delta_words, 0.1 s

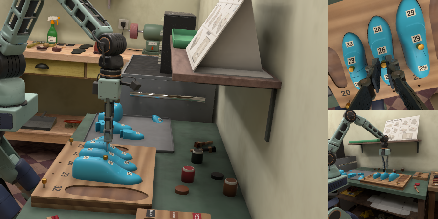R -140 433 1257, 1 100 -1, -1 -1 -100, 12. Base. Camera 573, 2 26 97, 100 -8 0

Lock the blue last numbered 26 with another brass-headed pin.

R down 4 close 12 B500500500
